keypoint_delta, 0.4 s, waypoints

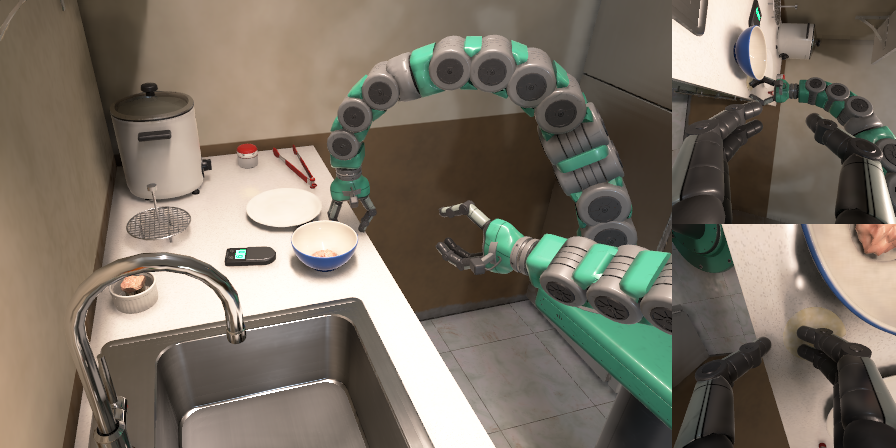R 45 699 1089, 8 100 2, -98 8 -16, 28, tips 0 -23 145, 12 22 147, -12 22 147. L 207 521 807, -64 17 74, -12 -98 13, 48, tips 0 33 146, 12 -32 147, -12 -32 147. Camera 718, 0 53 85, 100 -1 0

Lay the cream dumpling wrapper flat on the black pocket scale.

R563500514482503503492498495i500501500m500500501 L500500500500495500501504499t500500500i500500500m500500500
